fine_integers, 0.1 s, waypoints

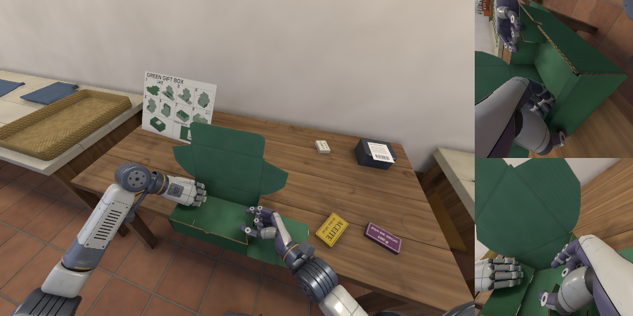R 385 -72 82, 42 89 -20, 90 -43 -3, 25, tips 15 19 124, 15 75 126, 6 44 75, -10 40 66, -21 39 59. L 506 107 56, 52 -13 -84, 43 90 12, 36, tips 16 -25 124, 20 -75 125, 4 -77 125, -12 -74 122, -28 -76 109. Base. Head -7 45. Camera 127 -9 604, 71 -9 -70, -12 -99 0
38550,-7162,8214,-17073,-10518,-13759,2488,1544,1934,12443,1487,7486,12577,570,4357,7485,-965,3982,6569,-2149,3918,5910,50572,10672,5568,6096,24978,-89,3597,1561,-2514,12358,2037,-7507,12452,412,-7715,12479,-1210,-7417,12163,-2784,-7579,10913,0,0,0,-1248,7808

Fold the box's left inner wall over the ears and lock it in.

38565,-7319,6891,-17214,-10328,-13400,3548,495,1286,12352,1083,8104,12476,569,4356,7384,-960,3987,6491,-2115,3932,5912,51504,10695,3115,5704,25248,-1596,1799,1616,-3735,12117,2028,-6681,12436,414,-7217,12427,-1210,-6987,12160,-2786,-7275,10913,-19,22,-3,-1236,7691
